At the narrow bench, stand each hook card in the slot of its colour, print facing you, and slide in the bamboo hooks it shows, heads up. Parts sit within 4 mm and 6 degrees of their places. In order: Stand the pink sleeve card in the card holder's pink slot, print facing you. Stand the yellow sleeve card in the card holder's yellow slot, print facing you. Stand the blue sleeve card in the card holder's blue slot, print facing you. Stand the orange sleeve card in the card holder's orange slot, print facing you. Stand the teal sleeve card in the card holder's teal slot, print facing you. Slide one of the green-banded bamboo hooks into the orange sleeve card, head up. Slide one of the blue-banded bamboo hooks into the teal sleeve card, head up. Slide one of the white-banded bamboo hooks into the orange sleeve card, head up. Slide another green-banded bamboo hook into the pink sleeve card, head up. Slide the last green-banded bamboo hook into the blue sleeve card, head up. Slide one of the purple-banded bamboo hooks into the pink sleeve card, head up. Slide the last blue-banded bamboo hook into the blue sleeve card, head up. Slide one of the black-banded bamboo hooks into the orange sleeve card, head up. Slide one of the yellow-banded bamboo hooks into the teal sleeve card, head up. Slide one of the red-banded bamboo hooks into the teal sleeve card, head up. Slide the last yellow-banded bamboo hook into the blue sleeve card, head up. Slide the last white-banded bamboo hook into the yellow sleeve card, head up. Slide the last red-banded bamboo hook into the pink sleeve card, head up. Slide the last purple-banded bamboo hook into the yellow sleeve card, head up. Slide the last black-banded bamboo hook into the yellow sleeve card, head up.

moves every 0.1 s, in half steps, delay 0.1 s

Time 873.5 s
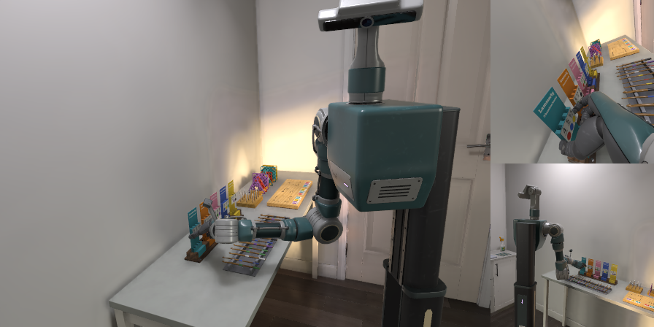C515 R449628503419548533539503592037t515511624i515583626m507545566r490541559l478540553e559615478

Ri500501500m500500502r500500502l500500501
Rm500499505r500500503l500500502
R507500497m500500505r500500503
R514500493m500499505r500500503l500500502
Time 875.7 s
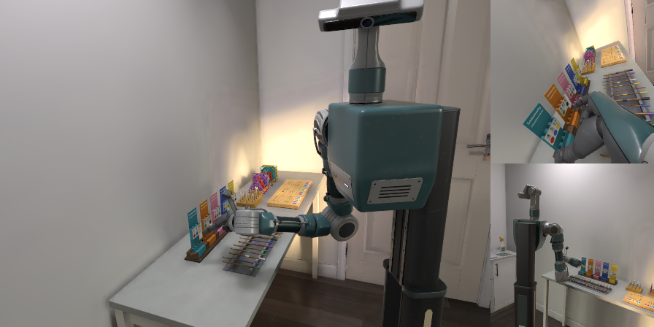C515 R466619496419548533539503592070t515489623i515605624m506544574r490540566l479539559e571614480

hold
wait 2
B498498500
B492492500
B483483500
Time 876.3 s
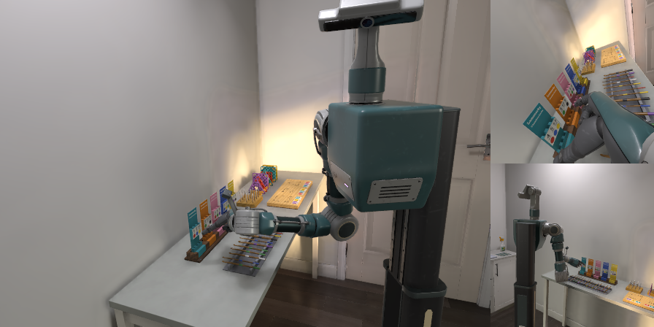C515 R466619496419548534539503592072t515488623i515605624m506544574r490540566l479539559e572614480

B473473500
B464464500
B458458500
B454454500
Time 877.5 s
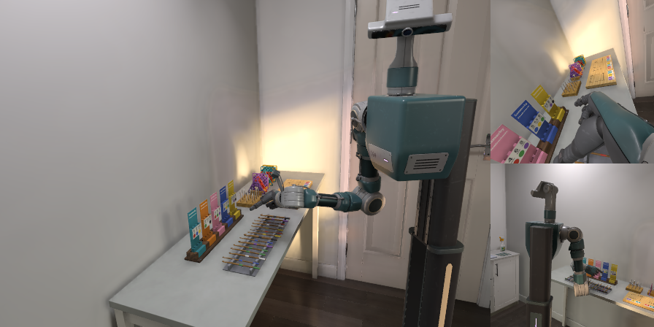C515 R508619543419548533539503592072t515488623i515605624m506544574r490540566l479539559e614614526

hold
hold
hold
hold
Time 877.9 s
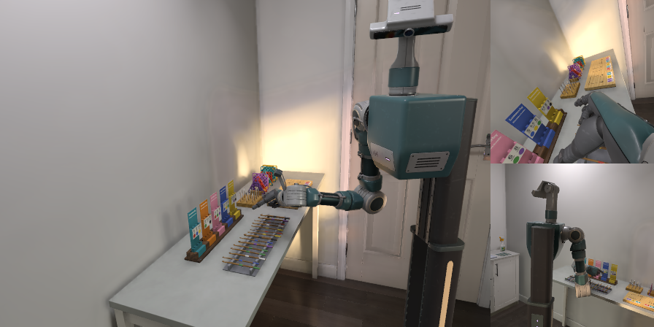C515 R508619543419548533539503592072t515488623i515605624m506544574r490540566l479539559e614614527

hold
hold
hold
hold
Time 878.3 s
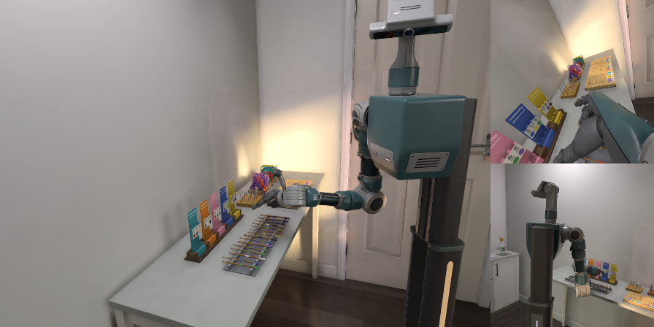C515 R508619544419548533539503592072t515488623i515605624m506544574r490540566l479539559e614614527

hold
hold
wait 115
R496494481508490493500t500506502i500492502
R488488461516478485500t500512502i500487502
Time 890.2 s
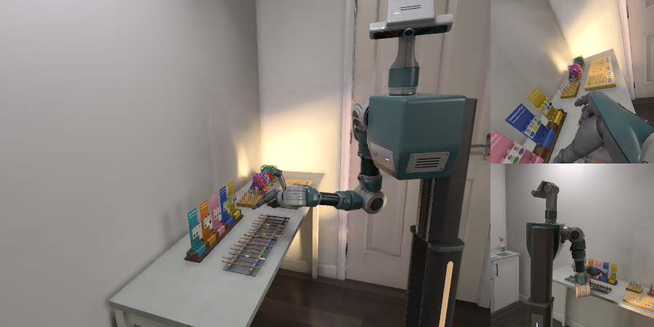C515 R508619543419548533539502592071t515488623i515605624m506544574r490540566l479539559e614614527

R480484442524464477500t500515500i500484497
R477486436527454471500i500488494e487492540
R475490435530448466500t500507494i500490487e485488550
R477492438531446464500t500508489i501489486e480486551
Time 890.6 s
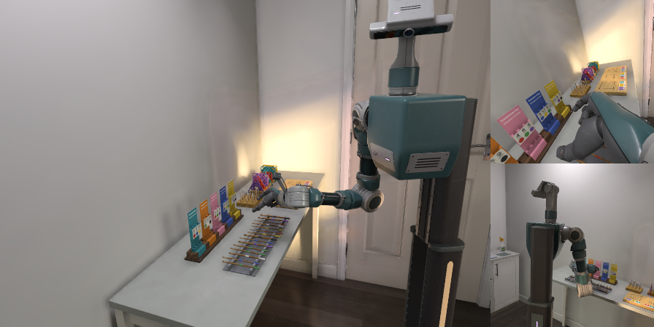C515 R504617530422559519508479598044t515505623i515584618m506544574r490540566l479539559e611613534

R477496439529444463500t501511484i502490489e477484550
R479498440526444465500t501510487i502490495e470484551
R478500442524444464500t501512493i501491499e464480549
R478500444522444464500t501510498i500495500e459478548
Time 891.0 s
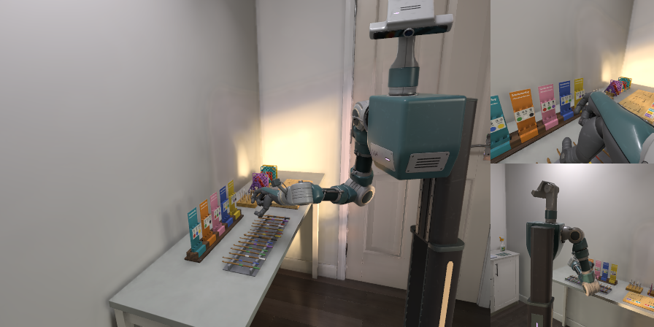C515 R499617518434575504464465586024t516518607i517571608m506544574r490540566l479539559e605610543

R477502446520442464500t501511499i500495500e452474549
R477504448520442466500t500504500i500499500e446474548
R479506448520440466500t500497499i501497499m500500498r500500498l500500499e443470547
R478508450518440467500t500496500i500498500m499500500r501500500l500500501e438466541
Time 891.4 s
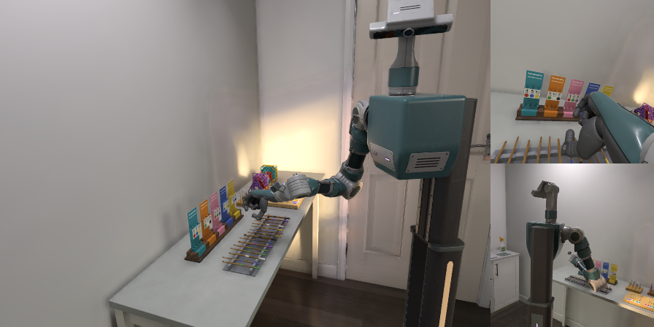C515 R495618507455589493426467559015t517526607i517567608m507544574r490540566l479539559e595605551

R478510450516440467500t500502500i500497500r500500501l500500501e436462539
R478512452515438469500t501504500m500500501r500500501
R480516452515436470500t501504500
R481518455512436472500t500500499i500498499
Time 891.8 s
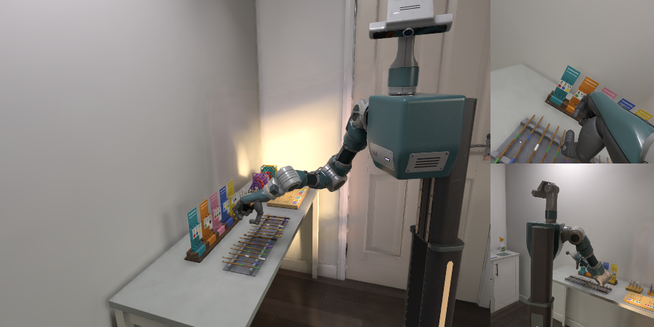C515 R492621498477597490405479524012t517527607i517565608m506544574r490540566l479539560e581597557

R481520457512436474500t500502499i501496499m500500498r500500498l500500498
R481522457512436474500t500501500i500499500m500500501r500500499l500499500
R482526459513434476500t500502500i500499500m500500499l500500499
R484528460513434480500i499502501m500500501r500500501l500500501
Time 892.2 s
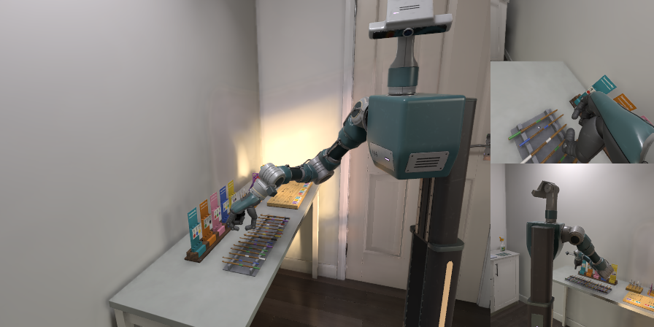C515 R489626489501600495404499473009t517529606i518563608m506544574r490540565l478539559e568590558

R488534462514434483500t500501500
R489536465514434483500i500501500
R491542467516432485500
R492548472517432487500
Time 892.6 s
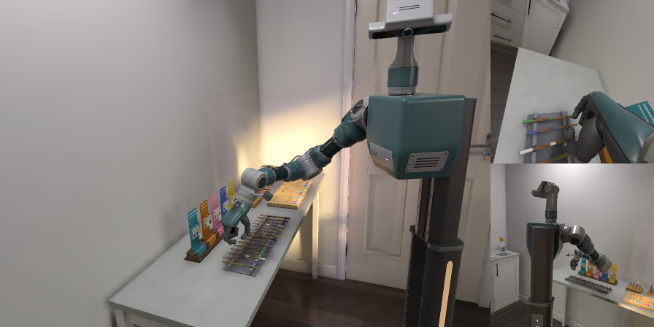C515 R486633482512599509426514434009t517530606i518564608m506544574r490540566l478539560e556586553

R495556476516438491500
R498558483514448493500
R500554492509466496500
R503542497507482497500
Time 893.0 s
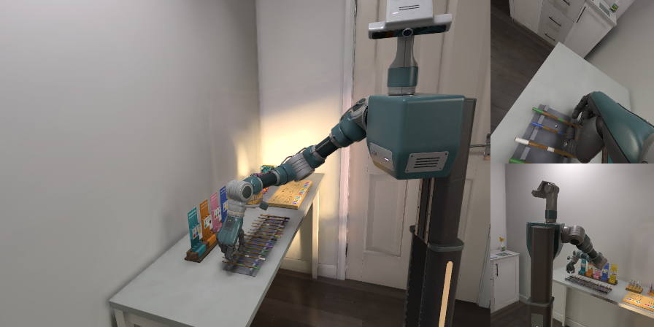C515 R485645479511597522455525414009t517530606i518564608m506544574r490540566l478539560e550585545

R502524498
hold
R502500498500500502500
hold
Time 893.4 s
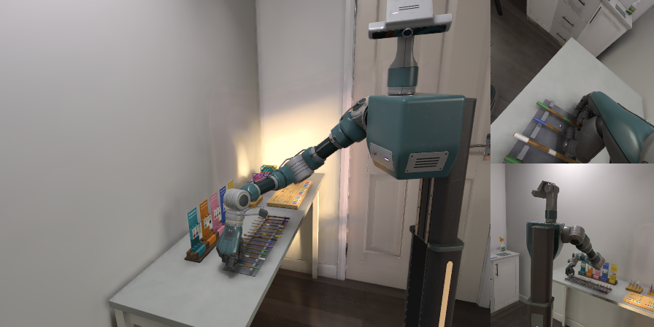C515 R486648479511596524458526413009t517530606i518564608m506544574r490540566l478539560e550586543

hold
hold
R501508496t500502500i500497500
R501516494500498500500t500505500i500495500
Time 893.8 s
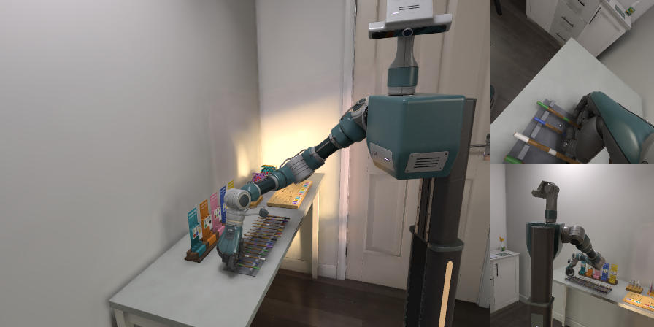C515 R485648479511597524458526413008t517530606i518563608m506544574r490540566l478539560e550586543

R503516497
R502508498i501495500
Ri501495500
Rt500501500i501495500
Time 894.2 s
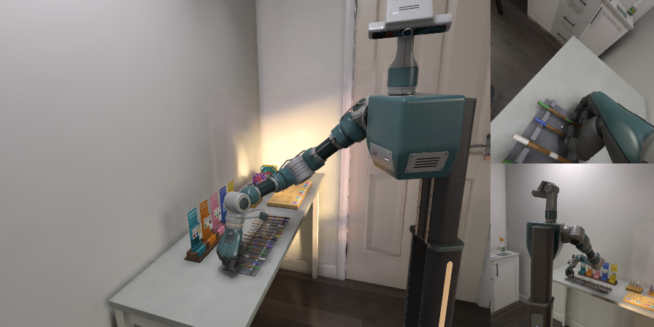C515 R485651479511597524458526413000t517535606i519557608m506544574r490540566l478539560e550587542

Rt500502500i500495500
Rt500503500i500495500
Rt500499500i500499500
Rt500499499i500499498m500500499r500500499l501500499
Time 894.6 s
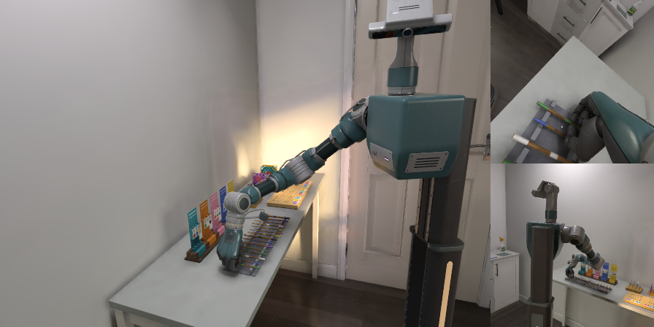C515 R485651479510597524458526413000t517535607i519554609m506544574r490540566l478539560e550587542

Ri500500498m500500498r500501498l501500498
Rt500502499i500498499
hold
Rt500503500m500500499r500500499l500500499
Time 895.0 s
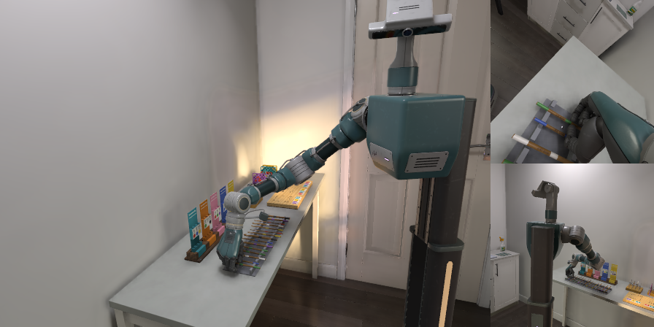C515 R485651479510597524458526413000t517535606i519553608m506544572r490541564l479539558e550587542

R502494498m500500499r500500498
R502488498m500500498l500500499
R500478498t501502499
R500468498
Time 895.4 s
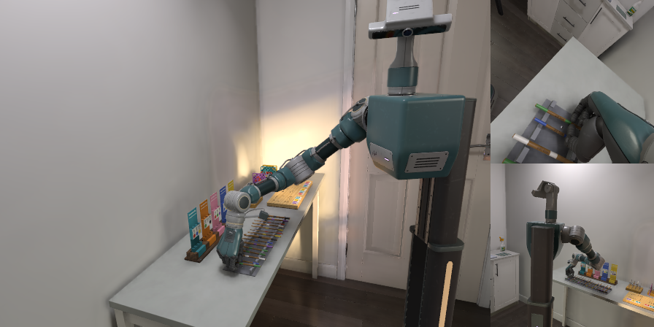C515 R485649479510597524459526413000t517536607i519553608m507544570r490541563l479539557e550587543

R500460498
R497454505501498506500
R488450516501494515500
R479444532501488531500
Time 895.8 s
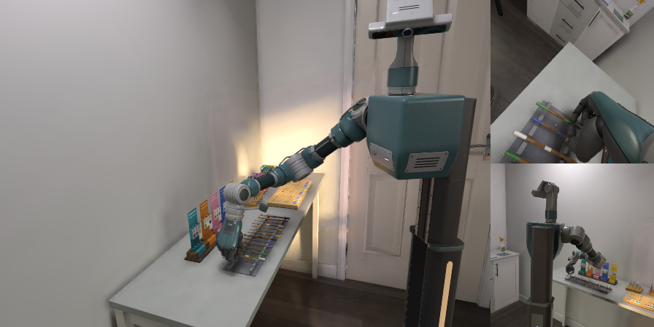C515 R483639481503597524459523412000t518536606i519553608m507544570r490541562l479539557e549584546

R469436546500484547500
R467434554501480560500
R469434557500480564500
R469438555500484566500
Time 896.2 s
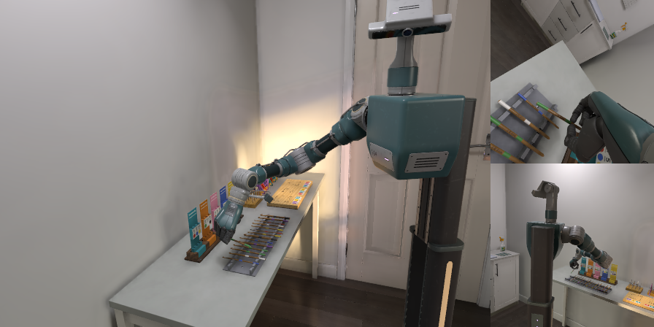C515 R476627491467592523464510407000t518536606i519553608m507544570r490541562l479539557e557580560

R470440553502488566500
R470444551504492566500
R471444549506494567500
R471446547508498567500
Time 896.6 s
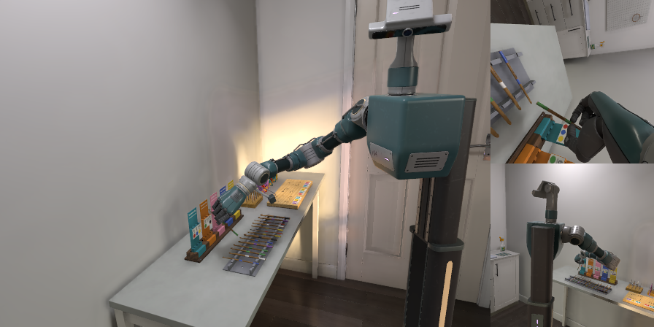C515 R467613503425563520469494405000t518536606i519553608m507544570r490541562l479539557e569579570

R472446543512502568500
R473450539514508567500
R473454537518510566500
R474462535521512560500
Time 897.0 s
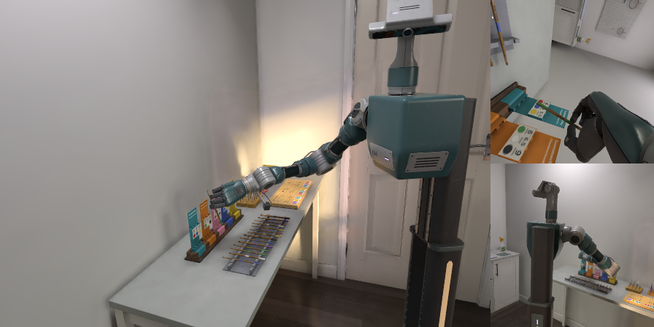C515 R461602510408527527469489406000t518536606i519553608m507544570r490541562l479539557e581591565

R475472531521512552500
R476482525518512541500
R478494518512508527500
R485500511507504516500
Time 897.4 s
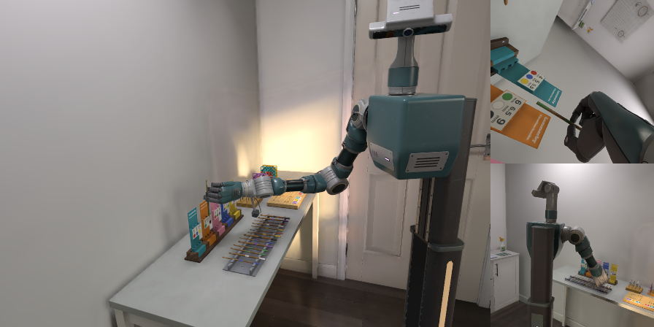C515 R455597517407494535465491407000t518536606i519553608m507544570r490541562l479539557e587604549

R493500505
hold
hold
hold
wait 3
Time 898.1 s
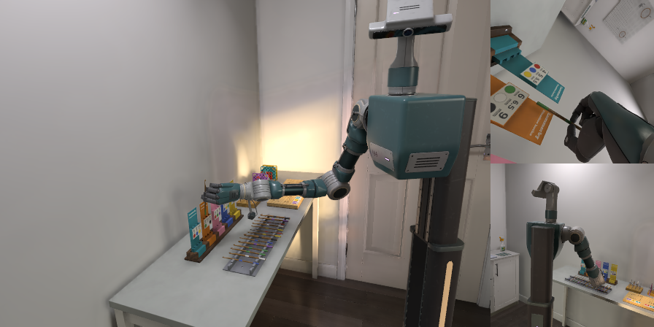C515 R455597517407493536465490407000t518536606i519553608m507544570r490541562l479539557e587606546

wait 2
R489506502505502497500
R478512507507502495500
R480516508507500495500
R493518503
R502520498
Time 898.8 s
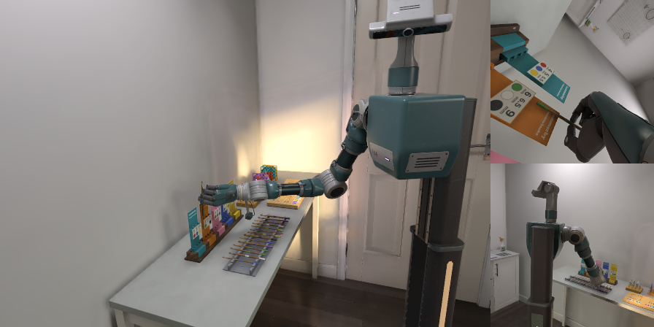C515 R451600518407494536464495407000t518536606i519553608m507544570r490541562l479539557e584604547

R505522495
R503516497
hold
hold
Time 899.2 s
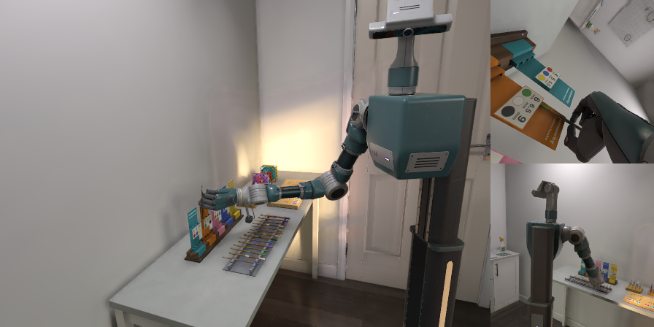C515 R451604518407494536465495407000t518536606i519553608m507544570r490541562l479539557e584606545

hold
hold
R502502498
R502506500
R502510500500502502500
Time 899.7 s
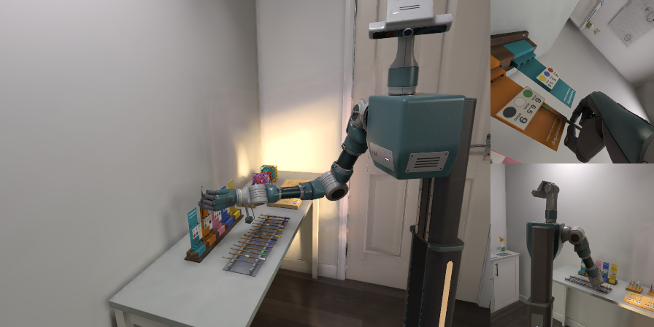C515 R451604518407494536465495407000t518536606i519553608m507544570r490541562l479539557e585606544

R502512498
R500522498498500498500
R500528500499500496500
R500526500499500496500
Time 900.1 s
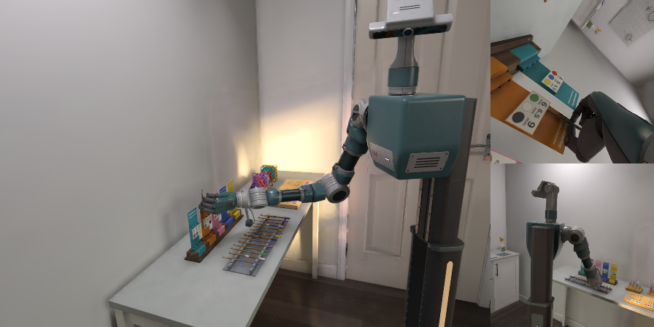C515 R451609519407495536464494407000t518536606i519553608m507544570r490541562l479539557e585607542

R500520498498500498500
hold
hold
hold
